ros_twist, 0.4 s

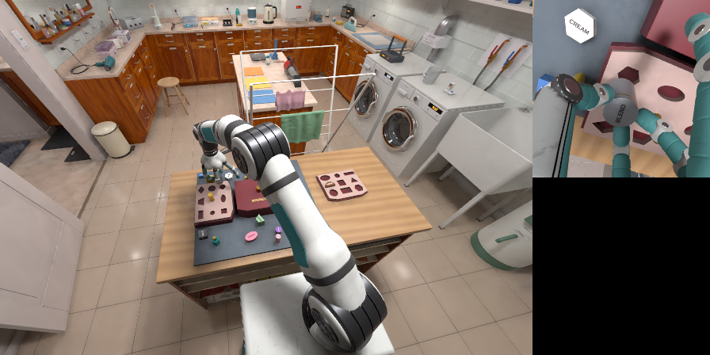R 673 275 134, 2 -1 -100, -85 53 -2, 30, tips 0 -24 146, 89 -29 145, 13 18 146, -13 18 146, -89 -29 145. Base. Camera 20 174 839, 64 -13 -76, -19 -98 0

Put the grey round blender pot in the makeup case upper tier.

twist: {linear: {x: -0.018, y: 0.091, z: -0.045}, angular: {x: 0.00, y: -0.03, z: 0.06}}
gripper: {position: 0.015}
thumb: {thumb_x: 0.000, thumb_y: 0.000, thumb_z: 0.000}
index: {index_x: 0.000, index_y: 0.000, index_z: 0.000}
middle: {middle_x: 0.000, middle_y: 0.000, middle_z: 0.000}
ring: {ring_x: 0.000, ring_y: 0.000, ring_z: 0.000}
little: {little_x: 0.000, little_y: 0.000, little_z: 0.000}
cmd_vel: {linear: {x: 0.000, y: 0.000}, angular: {z: 0.000}}
